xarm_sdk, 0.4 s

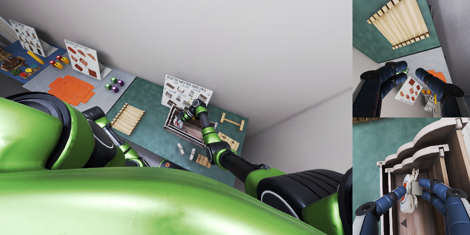R 488 80 142, 13 49 -86, 96 -28 -1, 21, tips 0 -17 143, 12 21 147, -12 21 146. L 301 573 318, 45 30 -84, -68 73 -11, 14, tips 0 16 145, 12 -16 147, -12 -15 147. Base. Camera 91 14 1021, 41 9 -91, 21 -98 0
right.set_servo_cartesian([488.3, 79.7, 141.9, -179.1, -30.4, 73.2])
right.set_gripper_position(143)
right.move_thumb(0.0, -17.0, 143.4)
right.move_index(11.5, 21.2, 146.7)
right.move_middle(-11.5, 21.5, 146.4)
left.set_servo_cartesian([301.1, 572.7, 317.6, -172.5, 32.1, -133.1])
left.set_gripper_position(95)
left.move_thumb(0.0, 16.1, 145.4)
left.move_index(11.5, -15.5, 146.8)
left.move_middle(-11.5, -14.6, 146.6)
base.move(0.0, 0.0, 0.0)

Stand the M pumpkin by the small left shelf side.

right.set_servo_cartesian([481.1, 79.0, 176.0, -183.3, -30.4, 79.9])
right.set_gripper_position(120)
right.move_thumb(0.0, -17.6, 143.4)
right.move_index(11.5, 16.3, 146.4)
right.move_middle(-11.5, 17.4, 145.1)
left.set_servo_cartesian([301.8, 573.3, 317.0, -172.6, 32.1, -133.1])
left.set_gripper_position(98)
left.move_thumb(0.0, 15.8, 145.4)
left.move_middle(-11.5, -14.9, 147.1)
base.move(-0.1, 0.1, 0.0)
